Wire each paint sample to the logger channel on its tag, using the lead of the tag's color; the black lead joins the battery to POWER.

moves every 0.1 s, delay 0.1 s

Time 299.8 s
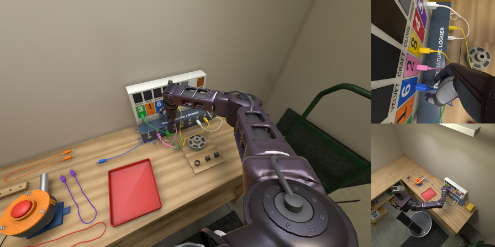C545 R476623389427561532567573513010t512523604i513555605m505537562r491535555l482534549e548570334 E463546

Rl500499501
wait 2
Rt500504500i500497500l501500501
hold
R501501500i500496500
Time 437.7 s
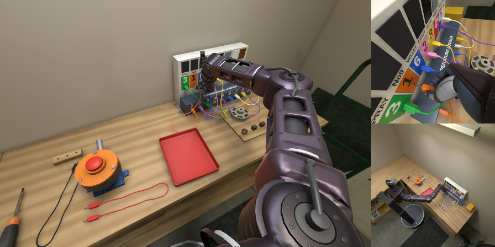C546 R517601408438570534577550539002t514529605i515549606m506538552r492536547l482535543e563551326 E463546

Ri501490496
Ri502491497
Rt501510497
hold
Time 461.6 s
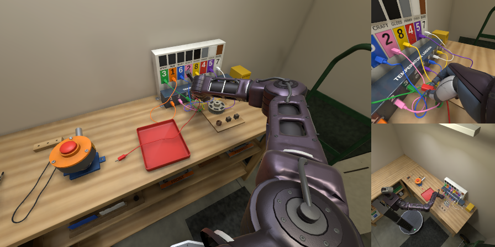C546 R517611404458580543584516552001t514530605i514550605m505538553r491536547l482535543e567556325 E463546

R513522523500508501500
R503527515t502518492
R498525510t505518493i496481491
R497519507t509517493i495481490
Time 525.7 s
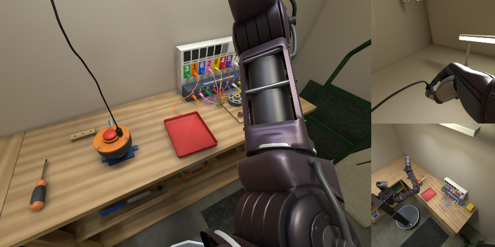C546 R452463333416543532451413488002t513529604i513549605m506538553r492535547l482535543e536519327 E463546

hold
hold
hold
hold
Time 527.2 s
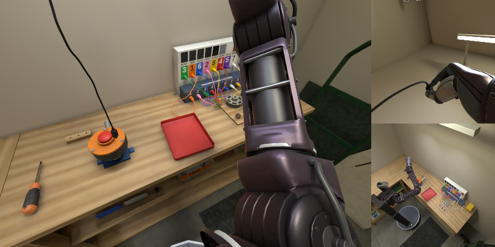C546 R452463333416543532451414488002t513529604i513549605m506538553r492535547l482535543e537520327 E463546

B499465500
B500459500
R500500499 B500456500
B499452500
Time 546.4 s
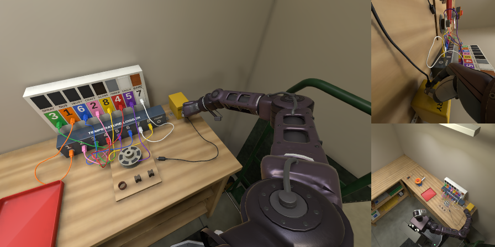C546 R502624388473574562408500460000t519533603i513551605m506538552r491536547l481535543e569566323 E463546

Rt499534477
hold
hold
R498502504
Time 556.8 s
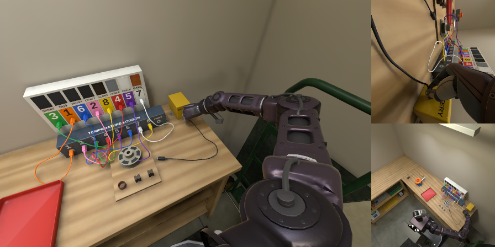C545 R503624384472574561409500459000t514531604i514545605m505538553r491535547l482535543e571565322 E463546

hold
R494500515
hold
hold
R496500509
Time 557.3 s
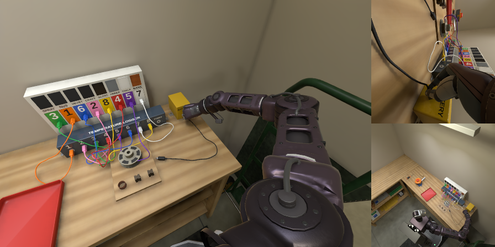C545 R502624384472574561409500459000t514531605i514545605m505538553r491535547l482535543e571565322 E463546

R498500503
R499501501
R499501499
hold
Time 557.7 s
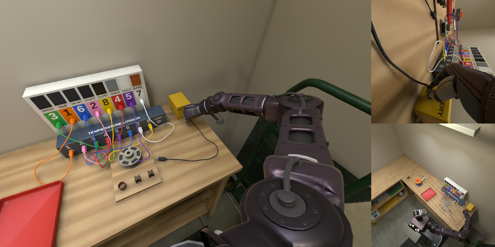C546 R503624382473574562408500460000t514531605i514545605m505538553r491535547l482535543e573564320 E463546

hold
Rr500501500
Rt501513495i502490495m500500502r500500501l500500501
Rt500500499i500502499m500499506r500499503l501498503
Rt499491500i499511500r500498506l500499504
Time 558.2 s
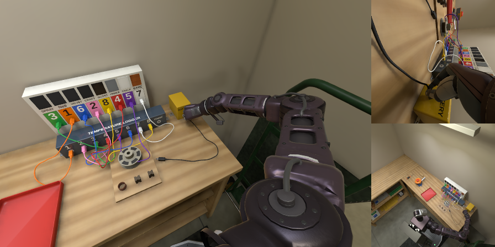C546 R504624382473573563408500461000t513531604i514545605m505538554r491535548l482535543e574564319 E463546

Rt499490500i499512500m500499507r500499504l500499503
Rt499491500i498513501
Rt500496500i499505500r500500502l500500501
Rt500499500i500500501l500500501
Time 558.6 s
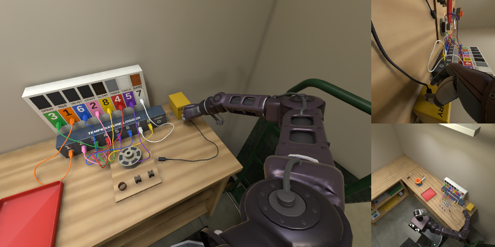C546 R503624382473573563408500461013t512521604i512558605m506537562r491534553l482534547e574564319 E463546

Rt500501500i500498500r500500502l500500501
Rr500500502l500500501
R500499498
R503492491l501500501
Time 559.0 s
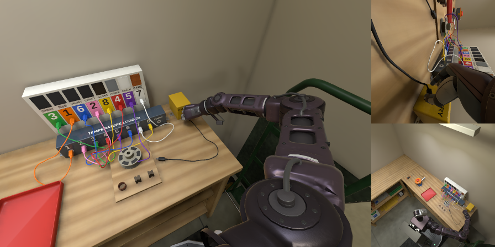C546 R503624382473573563408500461012t512522604i512557605m506537562r491534555l481534548e574564319 E463546

R504483483500498500500
R500477475500493500500
R494477469500488500500l500499501
R487481465500482500500
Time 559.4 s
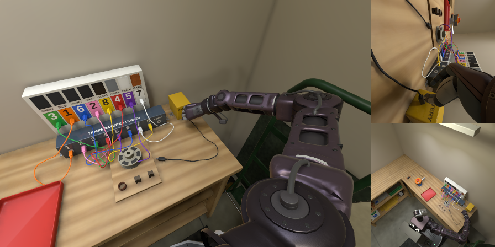C546 R504617374469573561411500455012t512522604i512557605m506537562r491534556l482534549e579560316 E463546

R482487463499477500500
R480493463499474500500
R480498464500474500500
R480500465500474500500
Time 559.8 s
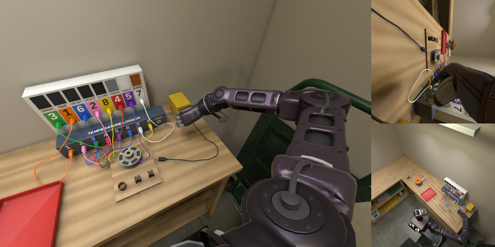C546 R497612359451573548430500429012t512522604i512557605m506537562r491534556l482533550e580558315 E463546

R480501465499474499500
R480504465499474499500e485502511
R481507465500475500500
R481515466500475500500
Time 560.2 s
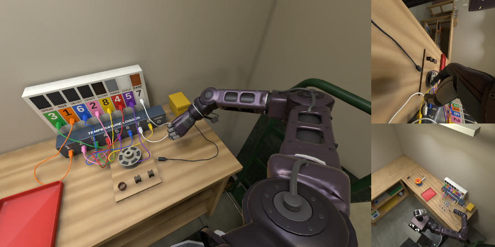C546 R488612344438574527460500408012t512522604i512557605m506537562r491534556l482533550e575560319 E463546

R482523467500475499500
R485525475500480499500
R489522482500487500500
R494514490500493500500
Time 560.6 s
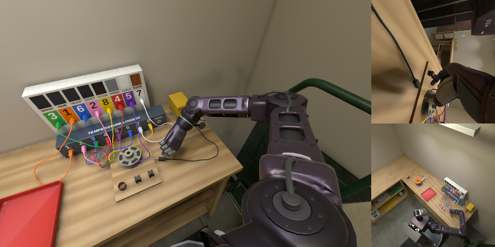C546 R481621332433574506491500400012t512522604i512557605m506537562r491534556l482533550e566565323 E463546

hold
hold
R500501499
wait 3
R498510498500499499500
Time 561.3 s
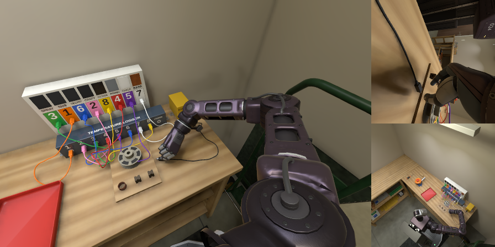C546 R481623330433574504495500400012t512522604i512557605m506537562r491534556l482533550e564567324 E463546

R497520498
R497522498
R499518499
R500510499
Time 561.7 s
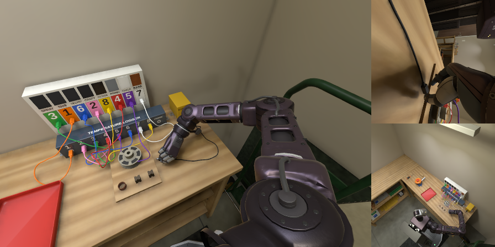C546 R480629329433574503496500400012t512522604i512557605m506537562r491534556l482533550e562570324 E463546

R500504499
hold
hold
Rt500504500i500496500
hold
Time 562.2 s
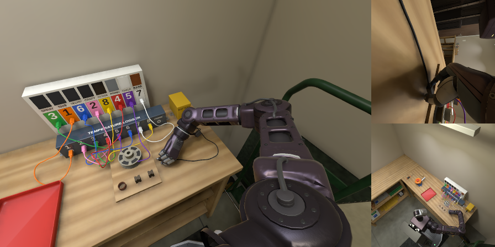C546 R480631329433574503496500400012t512522604i512557605m506537562r491534556l482533550e561571324 E463546

Rt500504500i500496500
Rt500504500i500495500
Rt500504500
Rt500504500i500495500
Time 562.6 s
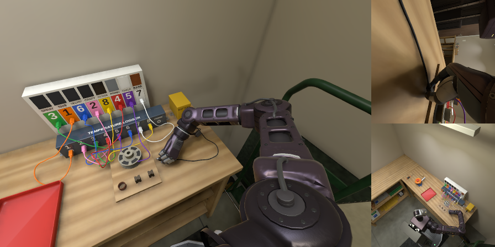C546 R480631329433574503496500400004t512527604i513552606m506537562r491534556l482533550e561571324 E463546

Rt501500500i500498500
Rt501504499i501494498r500500499
Rt501509497i502490496m500500497r500500497l501500498
Rt501512496i502488496
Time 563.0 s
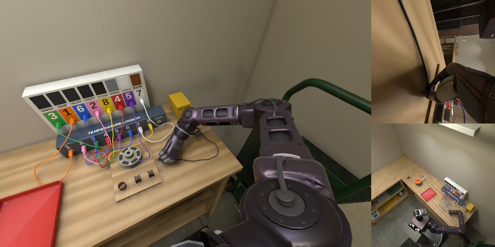C546 R480631329433574503496500400003t513528605i513550605m505537562r491534555l482533550e561571324 E463546

Rt500508498i501493498
Rt500504499i500496499m500500497r500500498l500500498
Rr500500498
Rm500500497r500500498l500500498
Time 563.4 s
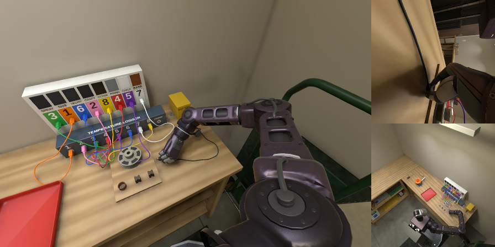C546 R480631329433574503496500400002t512528604i513549605m506537558r492534552l482533547e561571324 E463546

Rr500501498l500501499
Rt500504499i500497499m500500499r500501499
Rt500501500i500499500m500500501r500500501l500500501
Rt500499500i500501500
R499500499t500497500i500503500
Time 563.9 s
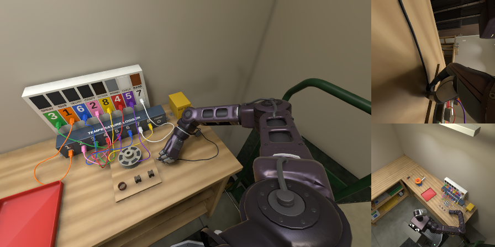C546 R480631329433574503496500400003t512527605i513550606m506537557r492534551l482533546e561571324 E463546

Rt500497500i499504500
hold
Rm500500502r500500501l500500501
Ri500501500r500500502
Rl501499502
Rm500500502r500500502
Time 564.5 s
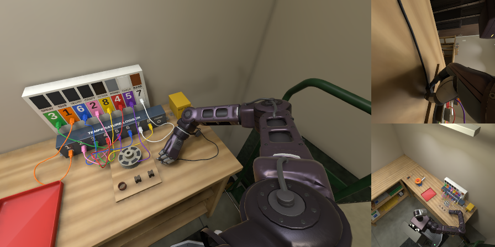C546 R480631329433574503496500400009t512524605i513554606m506537559r492534553l482533548e561571324 E463546

R500501500l500500501
R501501500r500500501l500500501
R502500500m499500502r500500501
Rl500500501
R501500499
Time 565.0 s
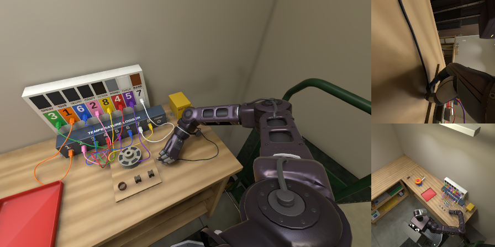C546 R480631330433574503496500400009t512524605i513554606m505537561r492534555l482532549e561571324 E463546

R501500499m500500501
hold
hold
hold
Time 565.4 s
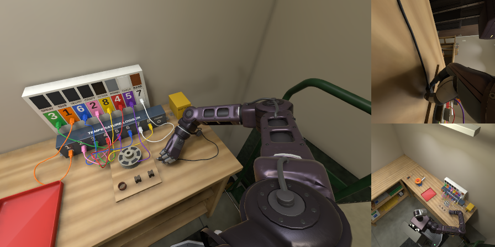C546 R481631330433574503496500400009t512524605i513555606m505536562r492534555l482532550e562571324 E463546

Rt500506500i500494500
hold
Rt501506500i501493500
Rt501502499i501497499
Rt501506498i501493498m500500499r500500499l501501499
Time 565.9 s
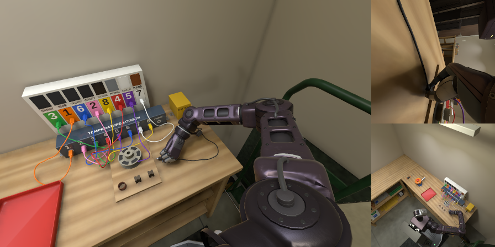C546 R481631330433574503496500400003t512528605i513550606m505537563r492534555l482532550e562571324 E463546

Rt501511496i502489495m500500497r500500498l501500498
Rt501513495i502487495r500500497l501500498
Rt501513496m500500497l501500498
Rm500500497r500500498l501500498
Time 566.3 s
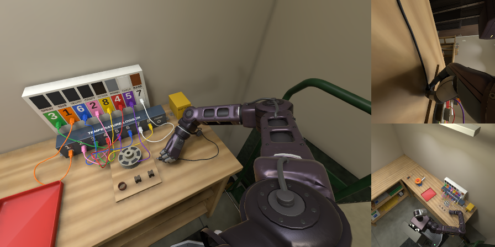C546 R481631330433574503496500400001t513528604i513549605m505537560r492534553l483533548e562571324 E463546

Rt501512496r500500498l500500498
Rm500500497r500500498l500500498
hold
Rm500500498r500500498l500500498
R499499500t501514495i502486495m500500498r500500498l500501498e501494501
R499488500t502519493i503482492m500500498r500501498e502489502
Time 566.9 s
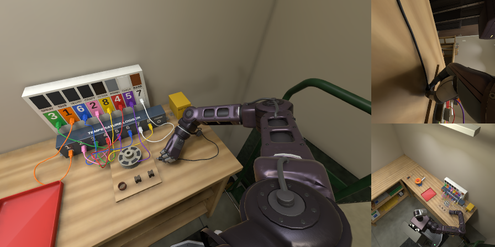C546 R481631330433574503496500400002t513529604i513549605m505537556r492533550l482533545e562571324 E463546

R499476502500503500500i503481492m500500498
R499469508500511500500m500501498l500501499
R498468514500519500500t505518493i498481491r499501499
R498473519500523500500t508517493i496482491
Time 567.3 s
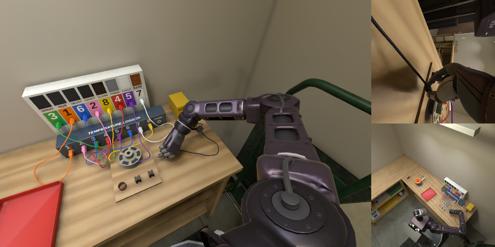C546 R481623332434575507489500401000t509531603i521547605m505537553r492534548l482534543e565566324 E463546

R497479520500524500500t510517493l500501500
R496485521500525501500t511519493i501482492r500501499
R495490521500526501500i503483493
R495495523500526500500
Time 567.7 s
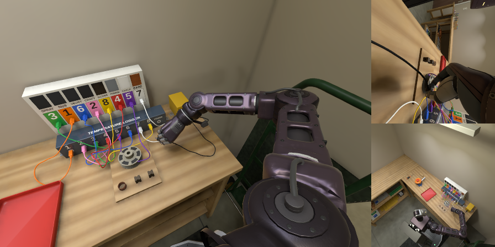C546 R480613341440575529456500410002t513528604i515548605m505538552r491535547l482535543e570562322 E463546

R496499524500526500500t503520492i498481491r500501500
R496502525500525500500e499490502
R495503527500525500500e496489504
R493507528500523500500t505519492
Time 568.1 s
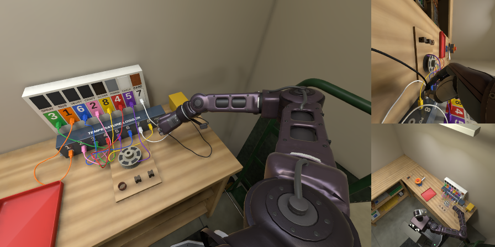C546 R479612352455575549427500432001t513529604i518549606m505538552r492536547l482535543e571559321 E463546

R493514527500519500500
R494521522500512500500
R494526515
R495524510501502500500
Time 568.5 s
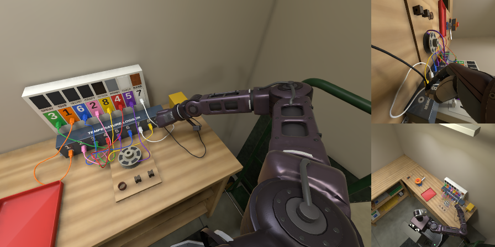C546 R477617363469575559411499453001t514529604i517549606m505538552r492536547l482535543e566559325 E463546

R496518507t506519492
R497510504
hold
hold
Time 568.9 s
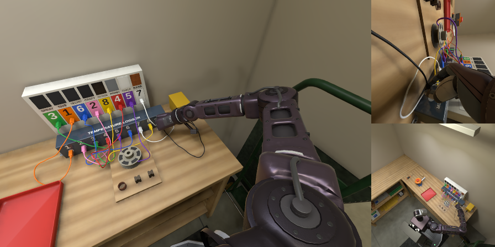C546 R475624367470574560411500455001t516529604i517549606m505538552r492536547l482535543e562563326 E463546

hold
hold
R500500499503500501500
R500498499505500503500
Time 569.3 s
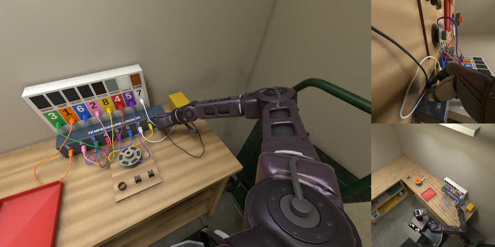C546 R475624367470574560411500455001t518529604i517549606m505538552r492536547l482535543e561563326 E463546

R500498500505500503500t501519493i500480491
R499499501504500502500
R498500501
Rt497520492
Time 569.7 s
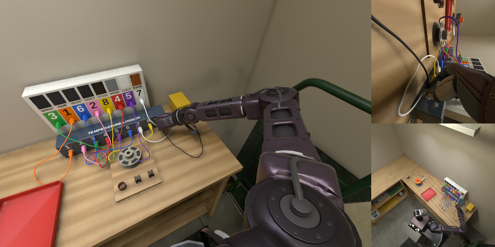C546 R475623368467569564411499455001t518529604i514549605m505538552r492536547l482535543e562563326 E463546

hold
hold
hold
hold
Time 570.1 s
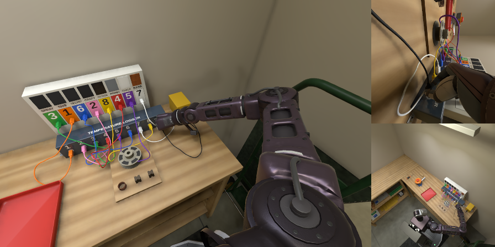C546 R475623368467569565411499455001t516530604i513549606m505538552r492536547l482535543e562563326 E463546

R501501499500496499500e503503498
R501501498500491499500e504511496
R501501498500487500500
R500501500500486500500
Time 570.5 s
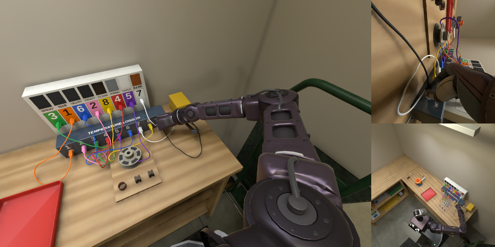C546 R475624368464569563413500450001t515530604i513549606m505538552r492536547l482535543e563565325 E463546

R500500500500489500500
R499500499500494500500
hold
hold
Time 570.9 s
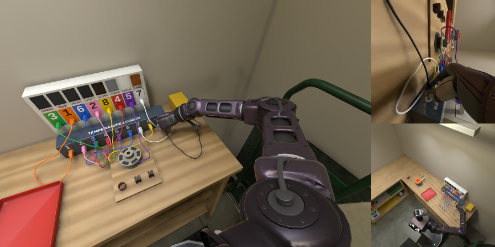C546 R475624367455569556422500438001t515530604i513549606m505538552r492536547l482535543e563570324 E463546

hold
R501501501
R501502501
R500502501
R499501501
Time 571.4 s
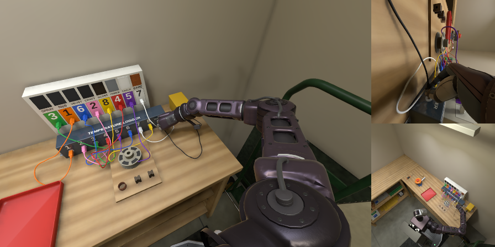C546 R475624368455569556422500437001t515530604i513549606m505538552r492536547l482535543e562571324 E463546

R498501501
R498501502
R497500503
R497500503
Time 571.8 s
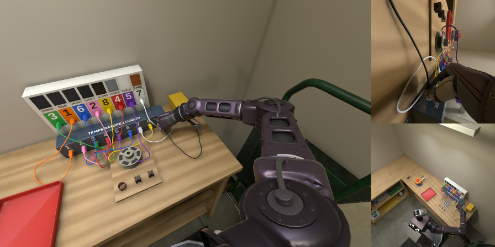C546 R474624369455569556422500437001t515530604i513549606m505538552r492536547l482535543e562571324 E463546

R496500502
R497500502
R497501502
hold
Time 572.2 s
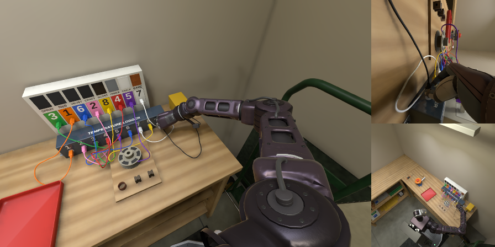C546 R474624369455570556422500437001t516530604i513549606m505538552r492536547l482535543e561571325 E463546

R498501502
hold
hold
R498501502t500529485i506470483m500500501
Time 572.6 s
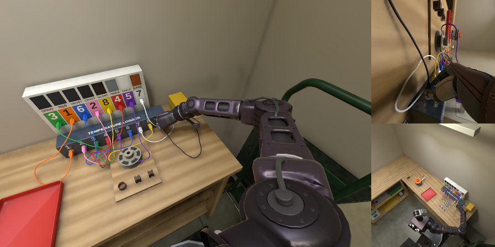C546 R474624370455570556422500437001t516530604i513549606m505538552r492536547l482535543e561571325 E463546

Rt503538476i509462473
R497500504t503539475i509461472
R497500506
R497500507m500500499
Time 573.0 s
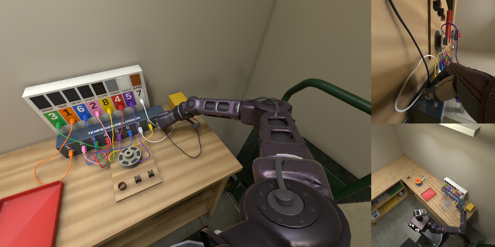C546 R473624370455570556422500437000t517532603i513550606m505538553r492536547l482535543e560571325 E463546

R497500508
Rt500532478i510457470
R496501506
R496501506
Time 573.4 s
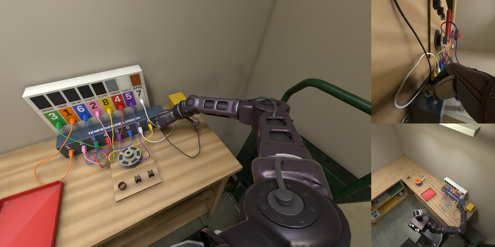C546 R473623371455570556422500437000t520538601i512555606m505538552r492536547l482535543e559572325 E463546

hold
Rt499528481
hold
hold
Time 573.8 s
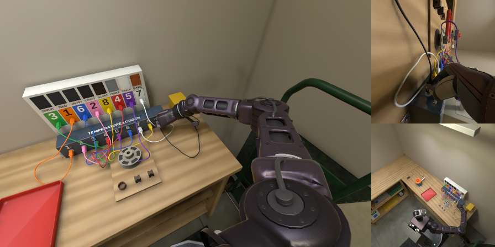C546 R473623372455570556423500437000t521540601i512555606m505538552r492536547l482535543e559572326 E463546

R498501502t496523486i509459477
R498502499t495519490i508462481
R499502497t495516492i507465484
R500502496t495516492i506468486
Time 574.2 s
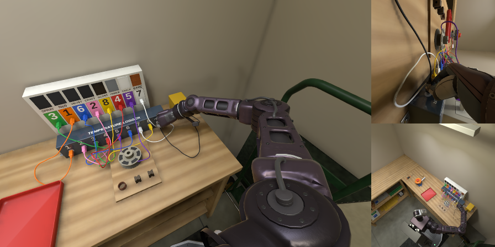C546 R473623371455569556422500437000t521538601i512555606m505538552r492536547l482535543e559572325 E463546

R500502497t495516492i506471488
R500502497t495517492i505474489
Rt495517492i504476490
hold
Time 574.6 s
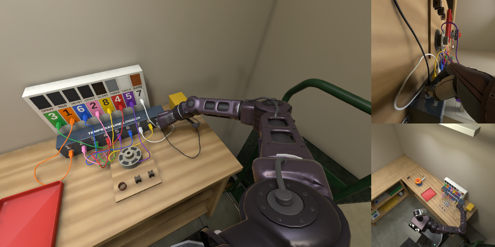C546 R474624370455569556422500437000t520534603i513552606m505538552r492536547l482535543e561571324 E463546

Rt496517493i504477491
R500501498t496517493i503475489
hold
Rt496517493i504476490
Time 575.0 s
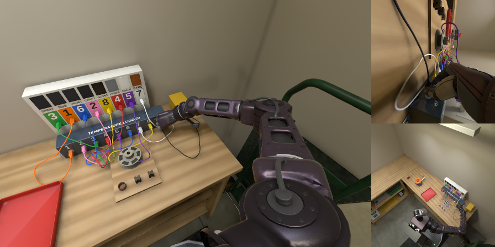C546 R474624370455569556422500438000t519533604i513551606m505538552r492536547l482535543e561571324 E463546

Rt496515494i503478491m500500501
Rt495506497i502488495m500498503r500499503l500500501
Rt494496500i499500498m500497507r500497505l500499504
R499500499t494493500i497504499m500500506r500499504l501498504
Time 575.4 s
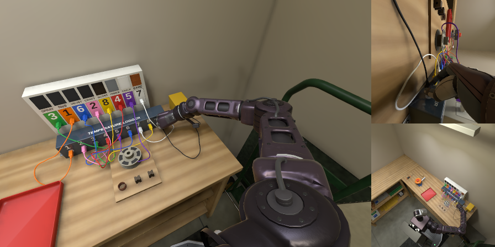C546 R474624370455569556422500438001t518531604i516550606m505537553r492536548l482535543e561571324 E463546

R499500500t495494500i498505499m500500504r500500502l500499503
Rt497495500i499504500m500500502r500500502
Rt499498500m500500502l500500501
R500500499t501500500i500500501m500500502r500500502l500500501
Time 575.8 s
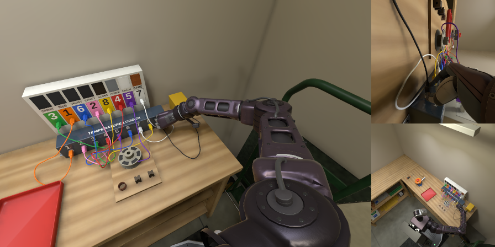C546 R474624370455569556422500437009t512523604i513555605m505536560r492534552l482534547e561572324 E463546

R501501497500502500500t501501500r500500502l500500501
R502502494500506500500i500499500m500501501l500500501
R502502491500509500500m500501501
R502502490500510500500r500500501l501499502e507483501
